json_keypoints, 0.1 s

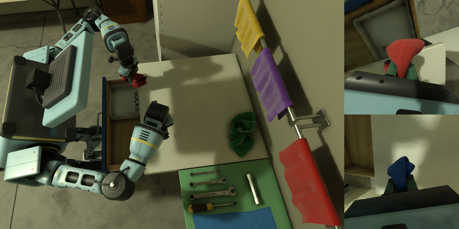R 572 -133 195, 0 0 -100, 94 34 0, 23. L 463 207 189, 1 1 -100, 56 83 1, 21. Base. Camera 566 -549 1212, 6 44 -90, 99 -16 -1
{"right": {"points": [571.8, -132.6, 315.2, 551.5, -140.1, 195.2, 591.7, -125.7, 195.1]}, "left": {"points": [462.5, 206.1, 309.3, 474.9, 223.9, 189.5, 452.0, 190.4, 189.0]}, "base": [0.0, 0.0, 0.000]}

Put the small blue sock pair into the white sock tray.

{"right": {"points": [562.5, -128.7, 315.2, 543.4, -137.7, 195.3, 581.5, -120.3, 195.2]}, "left": {"points": [436.9, 212.7, 303.9, 446.1, 231.4, 184.1, 428.7, 196.2, 183.7]}}
